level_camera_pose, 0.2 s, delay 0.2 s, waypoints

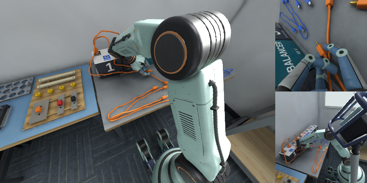R 74 411 475, 68 71 19, -68 71 -18, 22, tips 0 29 102, 14 4 149, -13 2 148. Base. Camera 447, 0 81 59, 100 0 0
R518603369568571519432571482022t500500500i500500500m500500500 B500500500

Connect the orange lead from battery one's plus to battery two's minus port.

R517587368558572537421562503008i482497492m515500494
